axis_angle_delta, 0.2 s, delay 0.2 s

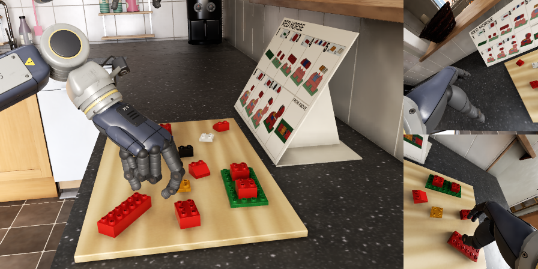R 406 -392 966, 1 0 -100, 73 -69 1, 41, tips 15 18 124, 24 75 125, 7 75 125, -10 40 66, -21 39 59. L 535 147 1218, 0 0 -100, -100 0 0, 96, tips 15 12 123, 21 -106 124, 4 -106 125, -13 -107 122, -28 -104 102. Base. Camera 286 -906 1253, 35 86 -36, 92 -39 -3

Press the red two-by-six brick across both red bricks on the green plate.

right position: -4.4 0.5 -0.1; rotation: 0.02 0.12 -0.99 7.3; thumb: 0.0 0.0 0.0; index: 0.0 0.0 0.0; ring: 0.0 0.0 -0.1; little: 0.0 0.0 0.0
left position: 0.0 0.0 0.0
base: 0.0 0.0 0.0
